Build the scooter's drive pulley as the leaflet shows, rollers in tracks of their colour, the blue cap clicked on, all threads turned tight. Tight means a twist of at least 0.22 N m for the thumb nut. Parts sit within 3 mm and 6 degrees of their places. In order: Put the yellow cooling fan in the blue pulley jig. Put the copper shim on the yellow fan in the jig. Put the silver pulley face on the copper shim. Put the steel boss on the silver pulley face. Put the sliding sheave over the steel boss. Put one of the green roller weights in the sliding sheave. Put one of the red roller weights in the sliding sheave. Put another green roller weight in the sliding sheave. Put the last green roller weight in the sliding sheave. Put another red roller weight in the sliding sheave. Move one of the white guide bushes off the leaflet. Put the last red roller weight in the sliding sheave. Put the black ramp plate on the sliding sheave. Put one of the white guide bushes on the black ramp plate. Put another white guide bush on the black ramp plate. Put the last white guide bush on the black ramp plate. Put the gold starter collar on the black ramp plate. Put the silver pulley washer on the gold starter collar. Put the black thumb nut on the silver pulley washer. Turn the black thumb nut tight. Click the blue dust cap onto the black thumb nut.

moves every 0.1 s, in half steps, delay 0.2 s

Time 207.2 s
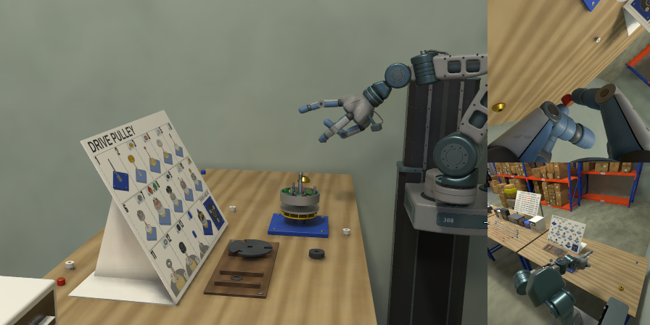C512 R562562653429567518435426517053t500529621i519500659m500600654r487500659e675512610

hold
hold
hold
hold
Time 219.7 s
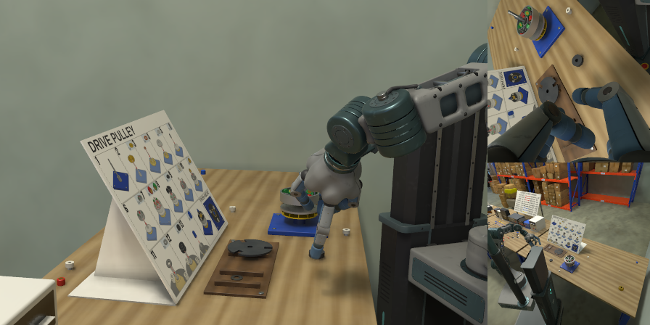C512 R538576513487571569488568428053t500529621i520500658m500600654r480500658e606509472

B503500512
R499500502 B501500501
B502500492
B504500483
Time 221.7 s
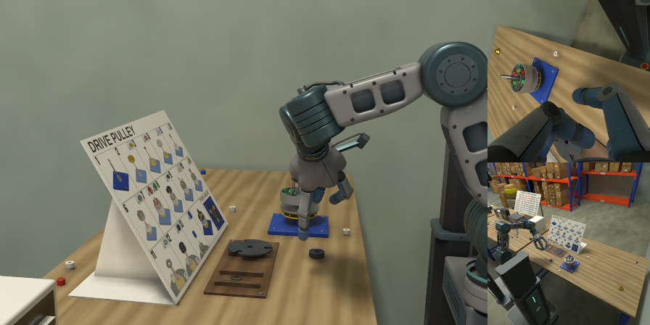C512 R543576542529571564449568447053t500529621i520500658m500600654r480500658e574509471

B521498418
B521498421
B520498424
B519498428
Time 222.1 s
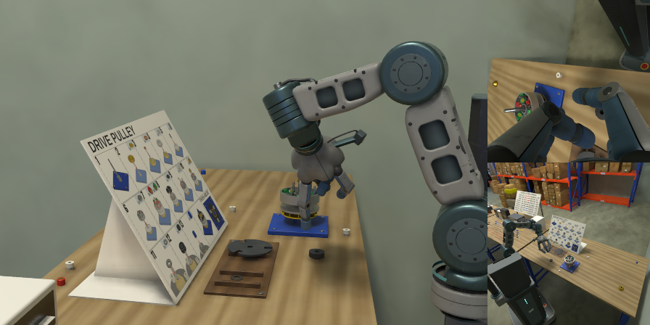C512 R550576554544571555438568461053t500529621i520500658m500600654r480500658e562509478

B518499433
B517499438
B515499442
B514499448
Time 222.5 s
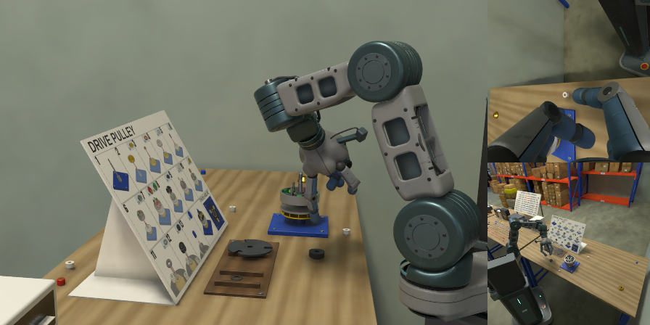C512 R558576562554571544431568476053t500529621i520500658m500600654r480500658e554509485

B512499455
R498498499 B510499462
B508499468
R500500500 B507499476
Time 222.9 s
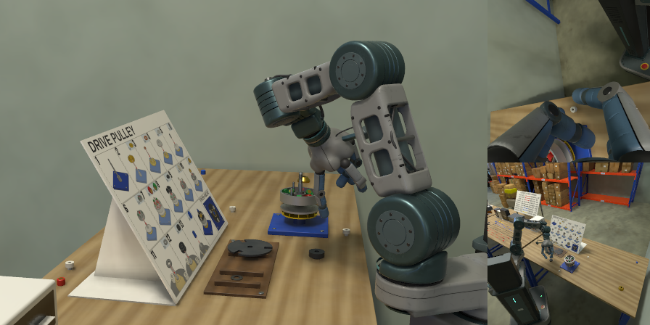C512 R565576567561571535428568487053t500529621i520500658m500600654r480500658e549509492

B505499483
R499500497 B502499491
hold
R500500500
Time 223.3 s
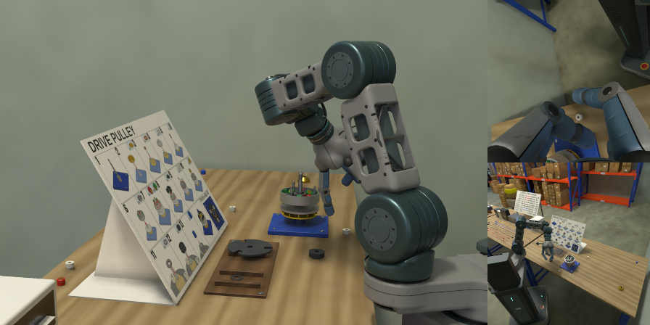C512 R568576569563571531427568492053t500529621i520500658m500600654r480500658e548509494

hold
hold
R483498480507498504500 B500500500
R464498455514494509500
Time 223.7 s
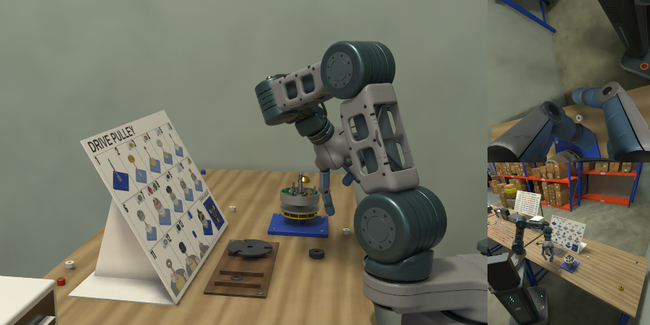C512 R568576569563571531427568492053t500529621i520500658m500600654r480500658e548509494

R442496425525488514500
R426496408531486520500
R418496399531484528500
R416496401527484534500
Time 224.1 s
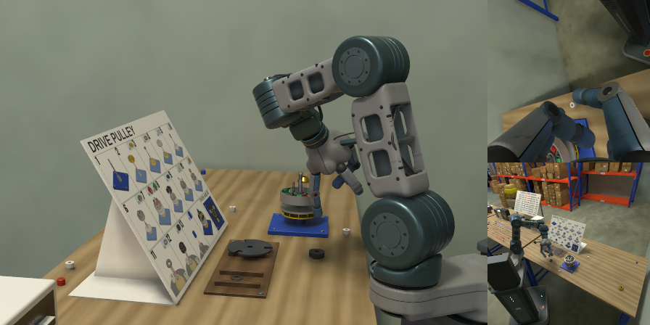C512 R557575556553570547421562497053t500529621i520500658m500600654r480500658e553507476

R416498405524484537500
R415500404521484540500
R415500404517486545500
R414502406512488548500
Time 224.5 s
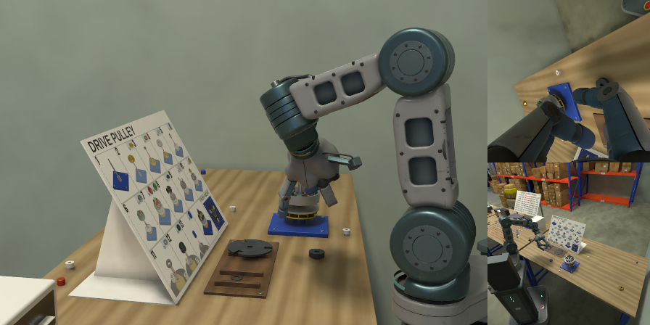C512 R538575536528570566408540497053t500529621i520500658m500600654r480500658e566505457

R413504410506492548500
R410504411502494549500
R410506411497496549500
R408508413495498549500
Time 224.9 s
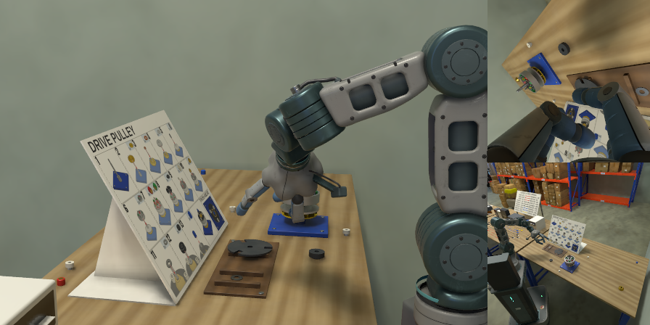C512 R519575517500570572401507493053t500529621i520500658m500600654r480500658e575504448

R405510416491502550500
R403512420487504548500
R403514422481508547500
R400518425478510545500
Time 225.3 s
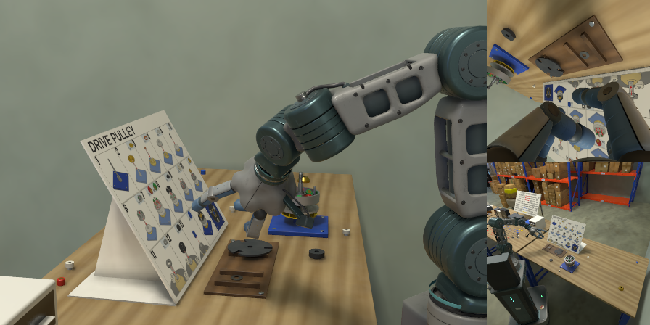C512 R498577500476569569404472495053t500529621i520500658m500600654r480500658e573505445

R396522430476512545500
R394526436474516544500
R391532445472520544500
R387542459470522543500
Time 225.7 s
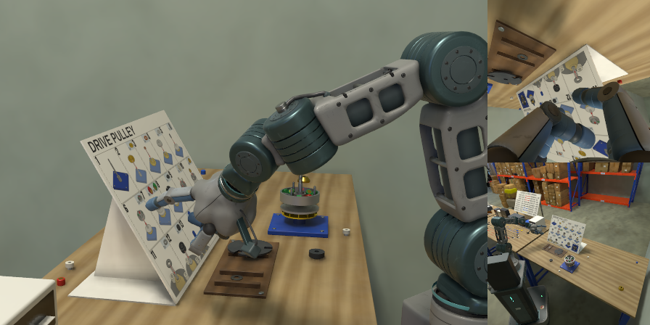C512 R476582484460569560418443511053t500529621i520500658m500600654r480500658e563507442

R389554480469526540500
R395560501470530537500e414548500
R419554517474526530500
R451542524481520521500
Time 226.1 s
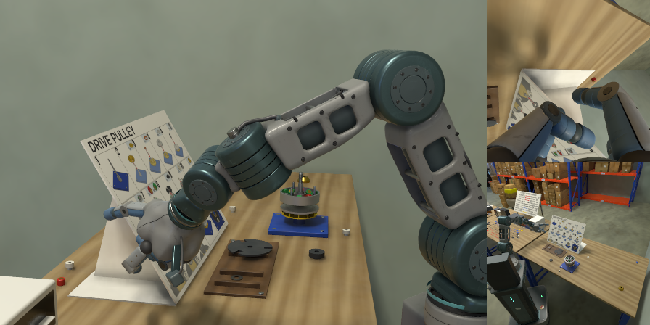C512 R453592479452568555442428539053t500529621i520500658m500600654r480500658e545515440

R478520523490510512500
R492508512
hold
R501500503500500500500
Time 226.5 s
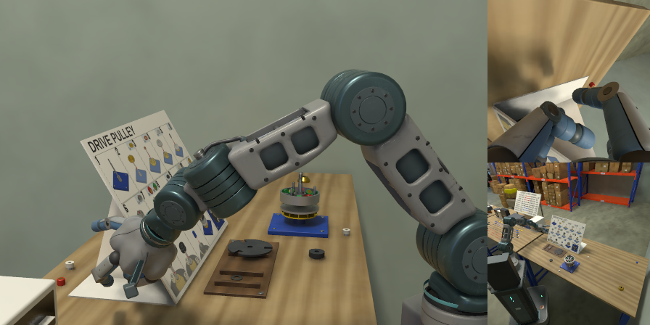C512 R446598482450568553453427550053t500529621i520500658m500600654r480500658e539519442

hold
R501500504
R501500509
R500500513
R500500513
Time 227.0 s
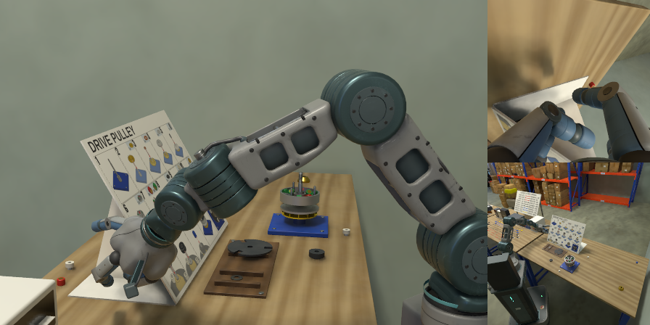C512 R447598482450568553453427550053t500529621i520500658m500600654r480500658e539519443

R501500511
R503498511
R502498513
R502500513
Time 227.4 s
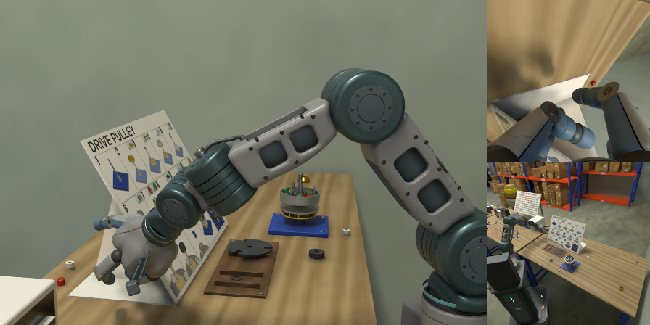C512 R447598485450568553453427550053t500529621i520500658m500600654r480500658e539519444

R503500511
R503500511
R502500513r499500500
R502500513r498500500
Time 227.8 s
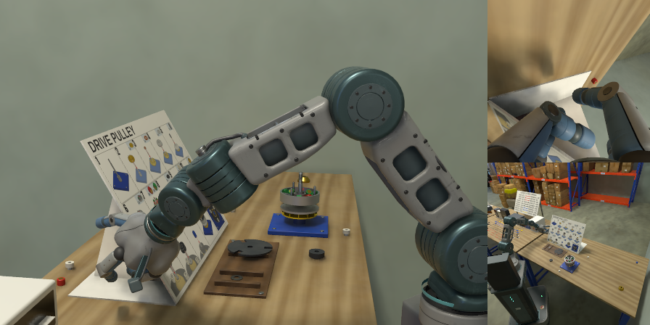C512 R447598487450568553453427550053t500529621i520500658m500600654r481500658e540518445

R503500511r497500500
R504500514
R504500514r496500500
Rr497500501
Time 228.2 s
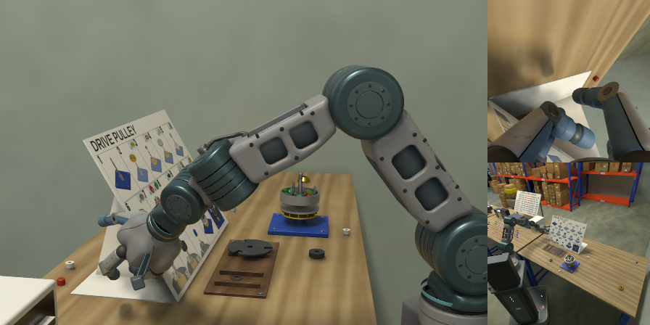C512 R448598489450568553453427550053t500529621i520500658m500600654r480500657e540518446

Rr499500501
Rr502500501
Rr504500500
Rr504500500
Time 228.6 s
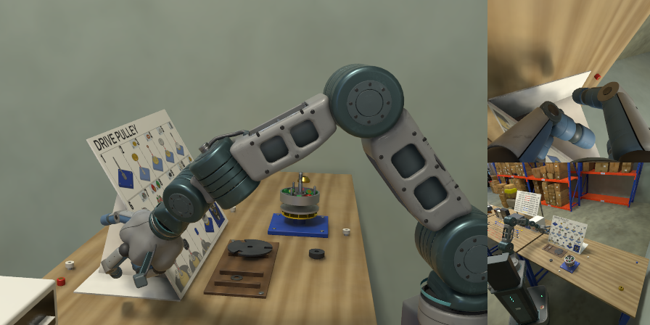C512 R448598491450568553453427550053t500529621i520500658m500600654r479500658e540517447

R501500504r501500500
R503500511
R506500523r499500500
R507500531r497500500
R508500536r496500500
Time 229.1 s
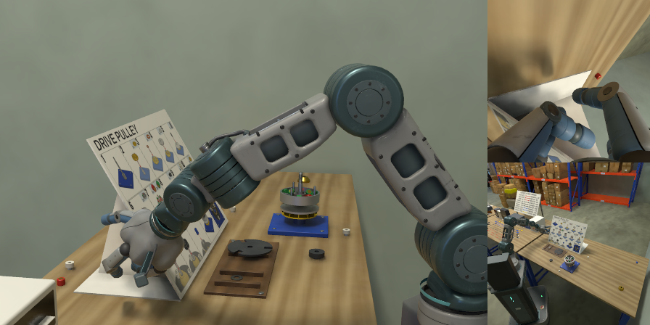C512 R449598492450568553453427549053t500529621i520500658m500600654r482500658e540517448

R510500536r496500500
R510500536r496500500
R509500538
R510500536r499500501
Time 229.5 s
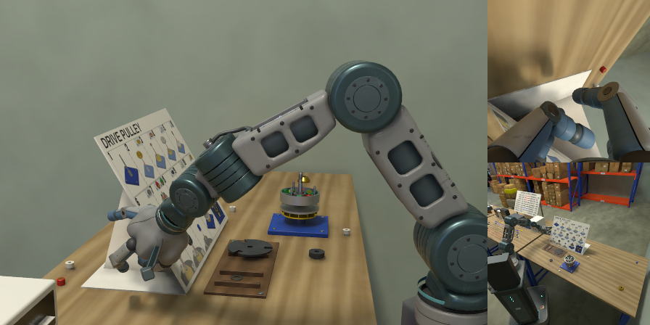C512 R451598499450568553453427549053t500529621i520500658m500600654r479500657e541516452

R508498534r501500501
R507500531r504500500
R505500525r504500500
R503500516r504500500
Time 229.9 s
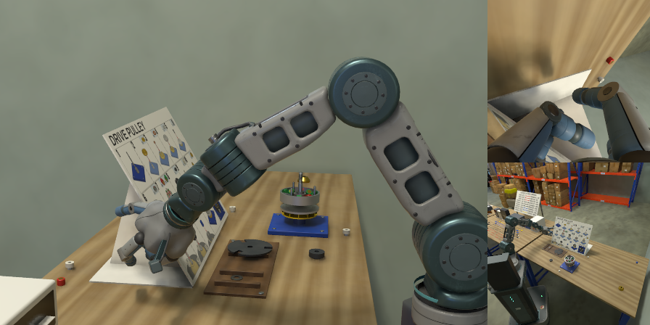C512 R452598507450568553453427550053t500529621i520500658m500600654r479500658e542515455

hold
Rr499500501
R500500500r495500501
Rr496500500
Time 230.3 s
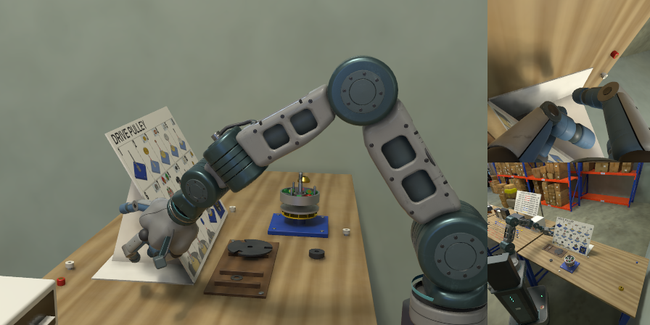C512 R453598509450568553453427550053t500529621i520500658m500600654r482500658e542515456

Ri502500500r496500500
Rr496500500
Rr496500500
Rr495500500
hold
Rr497500501
Rr500500501
Rr504500500
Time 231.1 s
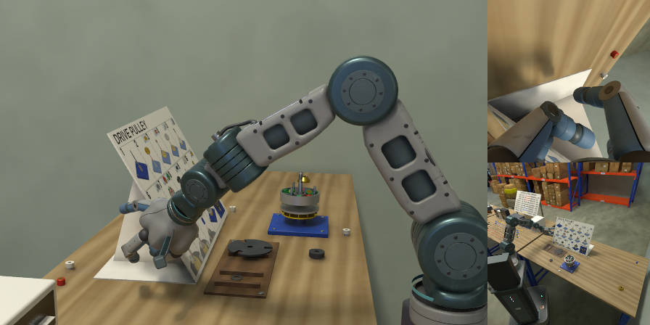C512 R453598509450568553453427550053t500529621i522500658m500600654r477500657e542515456

Rr504500500
hold
Rr500500501
Rr498500500
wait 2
R495500490
R487498473500502500500
R468498461500504500500
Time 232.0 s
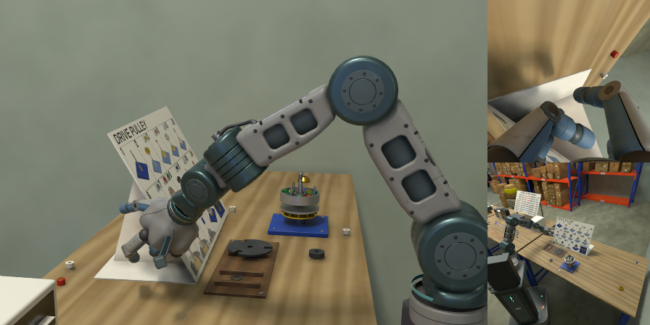C512 R453598509450568553453427550053t500529621i522500658m500600654r478500657e542515456

R445500456498504499500
R425504471498506499500
R415506490501506498500
R414508513500506500500
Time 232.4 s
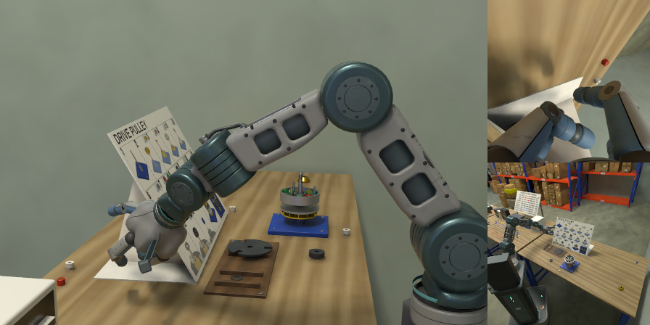C512 R445597502451569554454427551053t500529621i522500658m500600654r478500657e534520453

R417508531500504500500
R425508546498504499500
R430510556498504499500
R438510565499504502500
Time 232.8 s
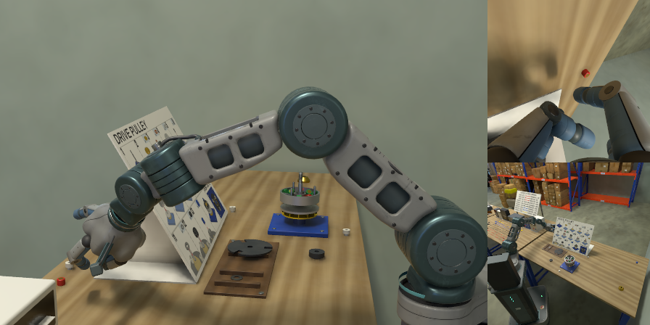C512 R427599505455570556456428554053t500529621i522500658m500600654r478500657e519530458

R445510571499504502500
R452510575500504500500
R457512579500504500500
R466510569499504502500
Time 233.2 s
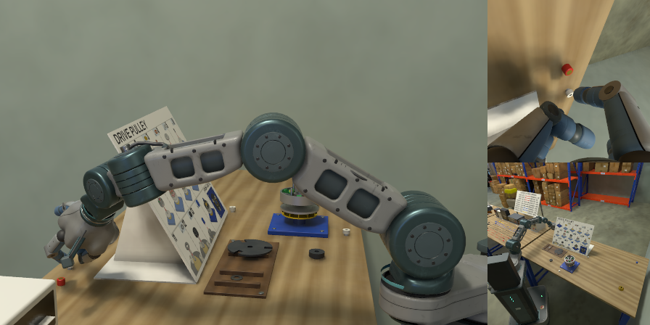C512 R415601519457570557457429556053t500529621i522500658m500600654r478500657e507542468

R477506554
R489502530
R496500513500500500500
hold
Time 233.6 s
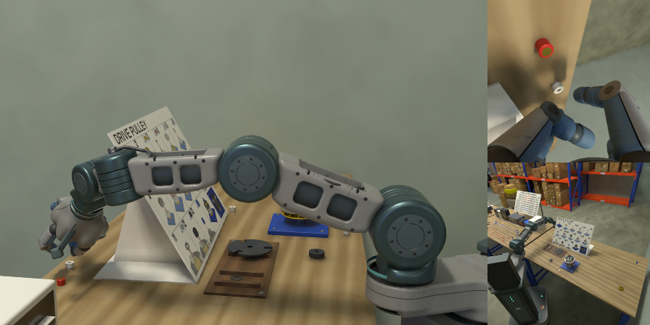C512 R409603532459571558459429557053t500529621i522500658m500600654r478500657e502549477

hold
R500500500
R501502498
R501514496
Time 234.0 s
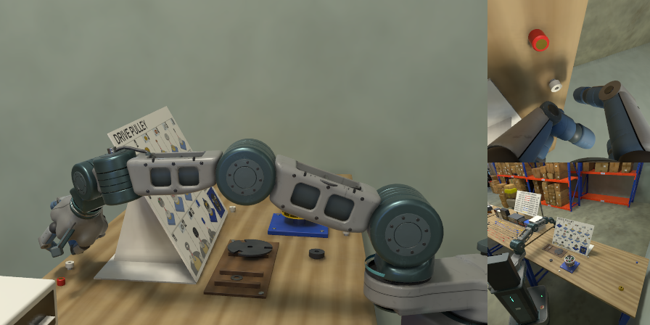C512 R409603533459571557459429558053t500529621i522500658m500600654r478500657e501550478

R502526494
R501532496
R501532498
R502526501
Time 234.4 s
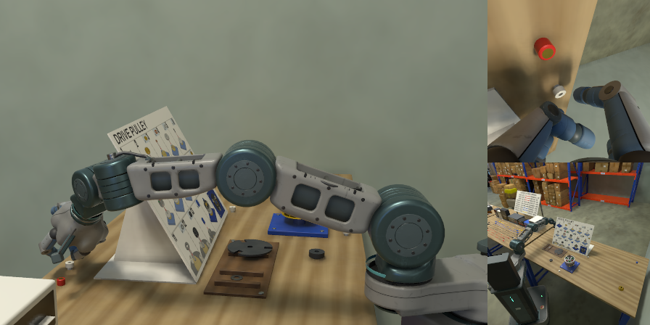C512 R409608532459571557459429557053t500529621i522500658m500600654r478500657e501551477

R500518500
R501508498
R500502500
hold
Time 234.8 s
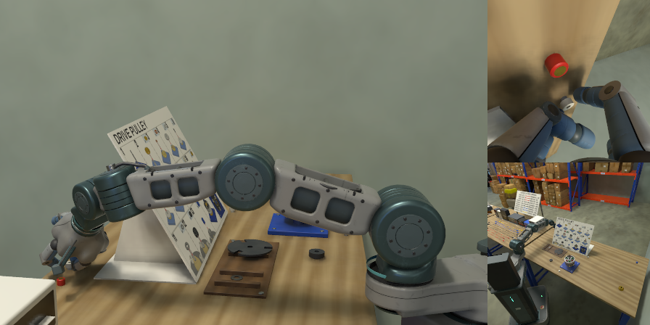C512 R409612532459571558459429558053t500529621i522500658m500600654r478500657e501552477

hold
Ri498500500r502500500
Ri496500500r504500500
Ri496500500r504500500
Ri496500500r504500500
Ri496500500r504500500
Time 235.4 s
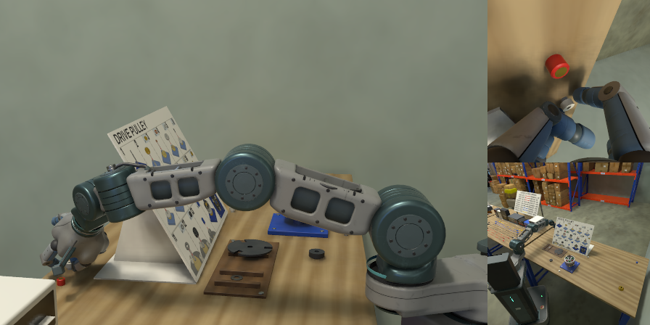C512 R409612532459571557459429558053t500529621i520500658m500600654r481500657e501552477

Ri496500500r504500500
Ri496500500r504500500
Ri496500500r504500500
Ri495500500
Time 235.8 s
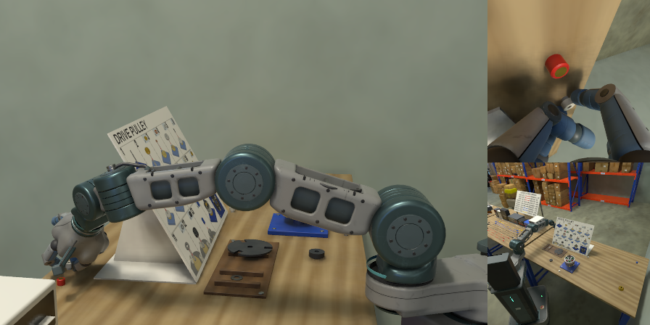C512 R409612532459571558459429557053t500529621i517500658m500600654r483500658e501552477

Ri494500499r506500499
hold
hold
hold
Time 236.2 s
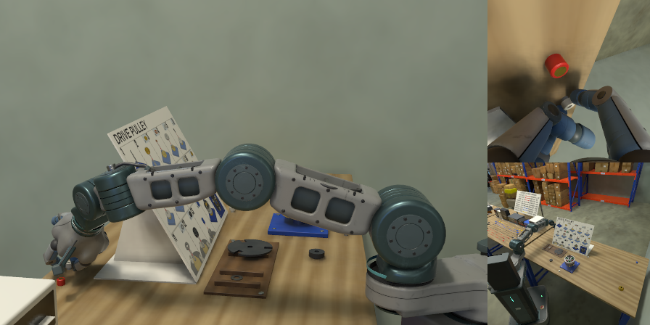C512 R409612532459571558459429557053t500529621i516500660m500600654r483500660e501552477

R500500500
R500498500
R500494500
R500488500
R500478500
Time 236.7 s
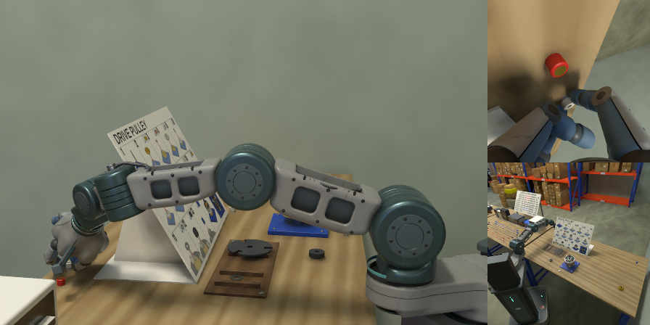C512 R409611532459571557459429558053t500529621i516500660m500600654r484500660e501552477

R500462500
R500452500
R500464500
R499486502
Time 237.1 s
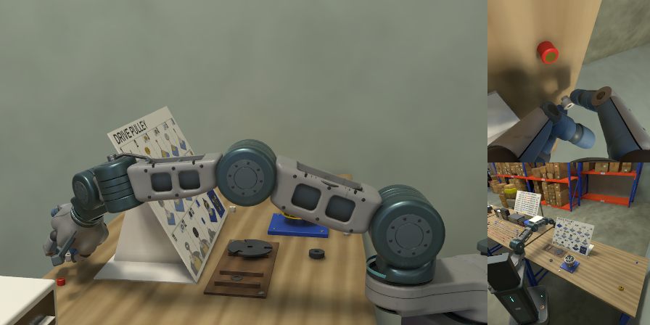C512 R409604532459571557459429557053t500529621i516500660m500600654r484500660e502549477

hold
R500500500
hold
R507492490
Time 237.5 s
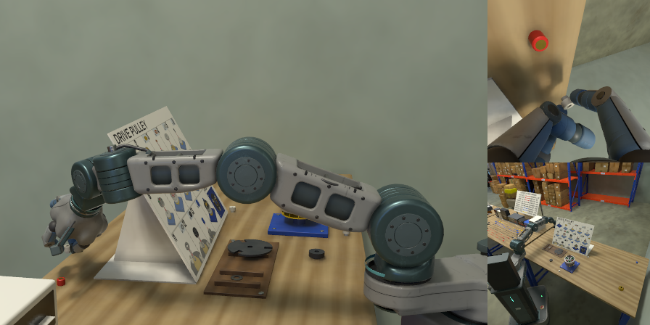C512 R409602532459571557459429557053t500529621i516500660m500600654r484500660e502549477

R518476474500502500500
R538456451500504500500
R559444432500508500500e547440435
R574442418500508500500
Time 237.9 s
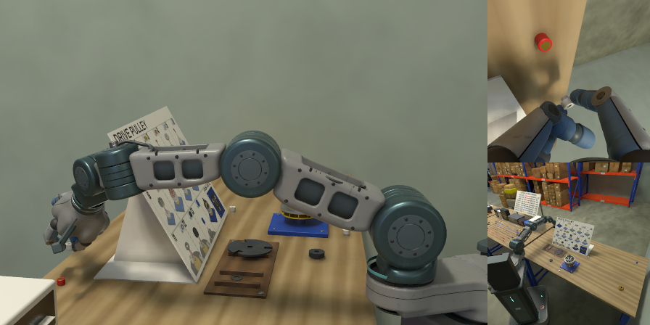C512 R413598527459571558460429558053t500529621i516500660m500600654r484500660e505543472

R584450411501508498500
R593462416501510498500
R599476418501510498500
R604488421501510498500
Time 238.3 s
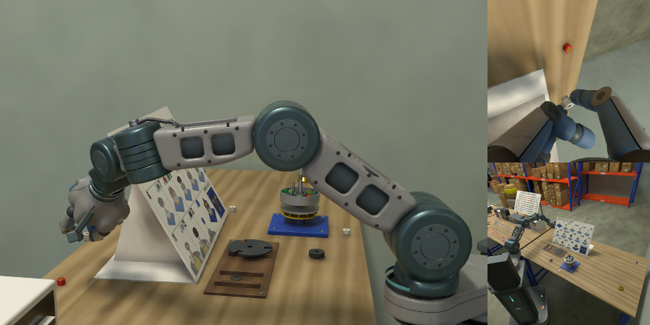C512 R429588510462570560463429560053t500529621i516500660m500600654r484500660e519529457

R607498424501510498500
R609508431501510498500
R614516437499510497500
R616524444499510497500
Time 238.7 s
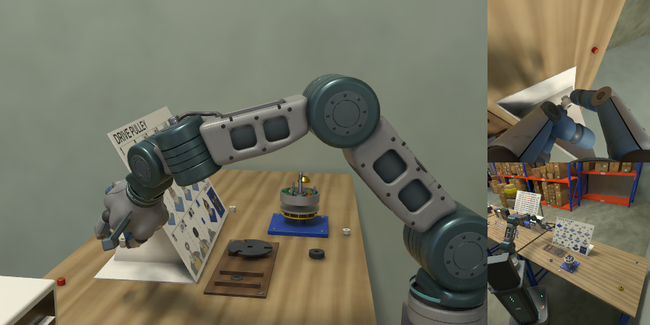C512 R451587494466570563467429562053t500529621i516500660m500600654r484500660e537519445

R618532451501510498500
R618538457501510498500
R619540466501510498500
R621542475498510499500
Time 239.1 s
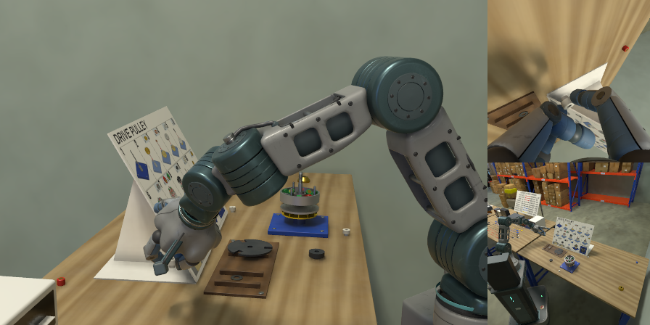C512 R475593483470570564470429564053t500529621i516500660m500600654r484500660e553513437

R623546482499510497500
R608540490501508498500
R581532496501506498500
R548520500
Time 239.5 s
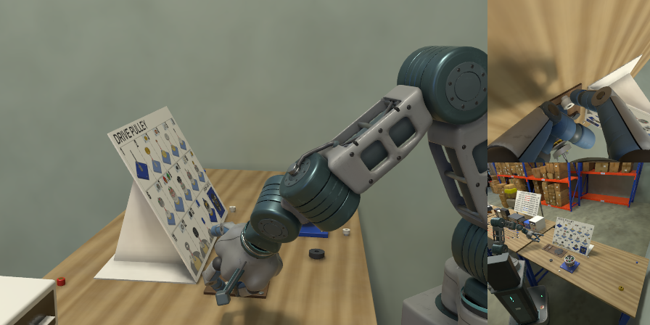C512 R500601479473570566474429565053t500529621i516500660m500600654r484500660e567510434

R521508500
R504502499
hold
hold
